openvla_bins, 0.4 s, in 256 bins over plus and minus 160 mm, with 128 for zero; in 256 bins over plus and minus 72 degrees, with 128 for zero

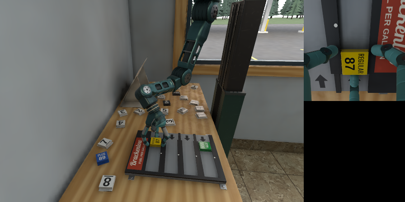R 19 194 788, 0 93 36, -80 -22 56, 67, tips 0 -42 152, 37 21 153, -36 21 152. Base. Camera 573, -1 -89 -47

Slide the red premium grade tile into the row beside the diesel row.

128 129 126 128 128 128 117 128 127 129 128 128 128 128 128 128 128 128 128
